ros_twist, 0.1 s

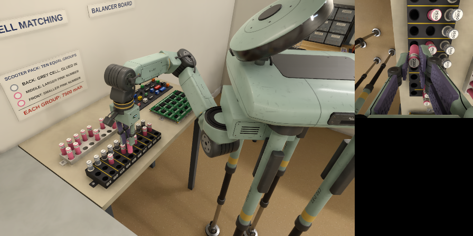R 554 15 118, -1 0 -100, 85 -53 0, 16. Base. Camera 390 609 668, -1 -80 -60, -100 -2 4

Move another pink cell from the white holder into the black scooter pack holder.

twist: {linear: {x: -0.003, y: -0.001, z: -0.037}, angular: {x: 0.00, y: 0.00, z: 0.00}}
gripper: {position: 0.011}
cmd_vel: {linear: {x: 0.000, y: 0.000}, angular: {z: 0.00}}
